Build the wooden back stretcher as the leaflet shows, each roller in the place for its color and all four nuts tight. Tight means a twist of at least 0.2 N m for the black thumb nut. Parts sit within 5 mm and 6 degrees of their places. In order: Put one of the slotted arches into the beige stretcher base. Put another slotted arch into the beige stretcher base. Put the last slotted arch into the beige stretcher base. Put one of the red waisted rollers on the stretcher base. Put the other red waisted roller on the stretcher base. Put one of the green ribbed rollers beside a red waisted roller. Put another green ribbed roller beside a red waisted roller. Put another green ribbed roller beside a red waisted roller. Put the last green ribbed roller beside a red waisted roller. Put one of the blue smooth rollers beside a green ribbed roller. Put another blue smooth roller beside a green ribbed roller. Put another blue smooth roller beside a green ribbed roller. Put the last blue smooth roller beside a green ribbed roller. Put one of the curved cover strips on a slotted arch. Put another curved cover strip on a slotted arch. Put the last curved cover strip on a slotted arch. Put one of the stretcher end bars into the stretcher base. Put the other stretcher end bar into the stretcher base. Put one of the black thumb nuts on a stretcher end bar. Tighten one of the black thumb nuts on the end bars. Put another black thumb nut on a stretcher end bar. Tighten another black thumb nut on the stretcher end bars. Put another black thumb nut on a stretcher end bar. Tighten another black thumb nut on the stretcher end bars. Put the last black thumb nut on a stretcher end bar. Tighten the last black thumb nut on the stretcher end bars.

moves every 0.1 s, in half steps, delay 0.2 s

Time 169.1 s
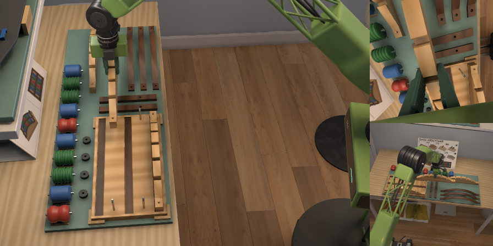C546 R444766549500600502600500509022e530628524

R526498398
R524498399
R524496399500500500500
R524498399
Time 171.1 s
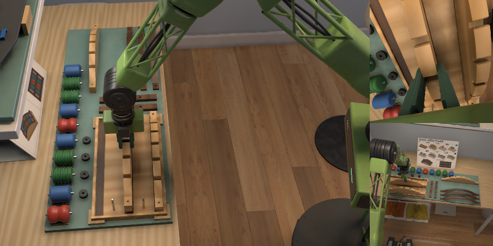C546 R458781489500600502600500509022e528625490

R500504497
R501504494
R500502497
R500504500497500500500
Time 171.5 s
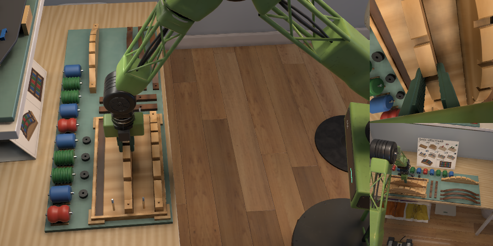C546 R458784489500600502600500509022e527628489

R500506500
R500506503497500500500
hold
R500502500
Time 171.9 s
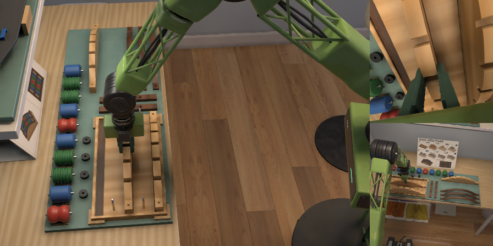C546 R458785489500600500600500509022e526628490

hold
hold
R500498500
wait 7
R500500500500500500514
hold
hold
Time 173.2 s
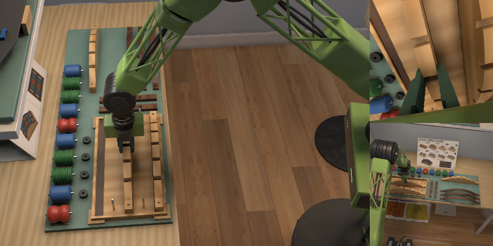C546 R458785489500600500600500509022e526628490

hold
hold
hold
R500476500
R498450504
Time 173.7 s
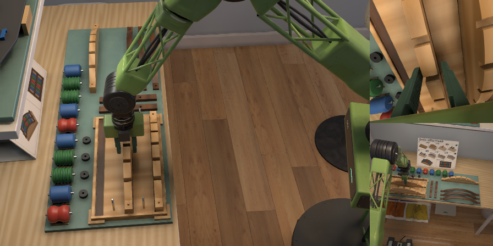C546 R458785489500600500600500509036e526628490

R489440532
R477450564
R471472589
R468490597
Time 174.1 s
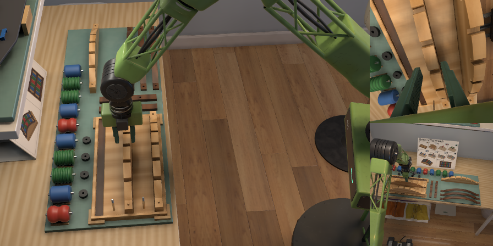C546 R456774496500600500600500509036e531623495

R464500603
R466500604
R467500603
R466500601
